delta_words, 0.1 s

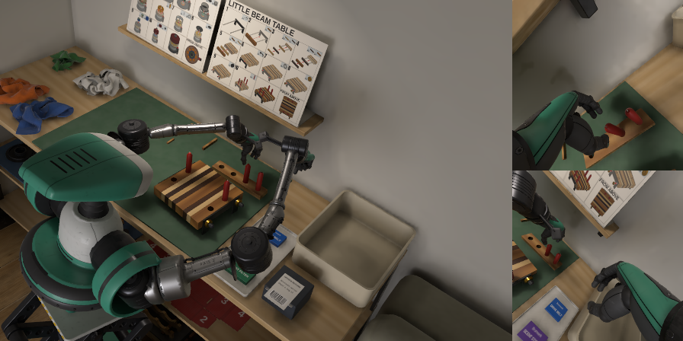R 262 1092 1205, 0 100 0, 42 0 91, 26, tips 15 26 125, 24 68 126, 7 67 125, -10 40 66, -21 39 60. L 149 1266 1455, 0 100 0, -65 0 -76, 40, tips 15 -20 124, 24 -75 125, 6 -74 125, -10 -40 66, -21 -39 59. Base. Camera 2232, 9 67 74, 99 -14 0

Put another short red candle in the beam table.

R right 0 open 1t500500500i500500500m500501500r500500499l500500500 L down 12 near 1 tipaway 0 open 1t500500500r500500500l500500500 B500500500
